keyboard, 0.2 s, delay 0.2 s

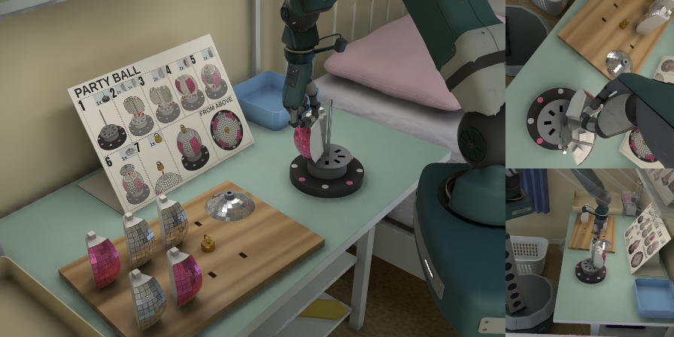R 128 646 1206, 47 80 36, -61 60 -52, 0, tips 17 49 120, 17 70 108, 6 44 75. Base. Camera 833, -1 55 84, 100 1 0

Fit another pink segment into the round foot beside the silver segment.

> f1
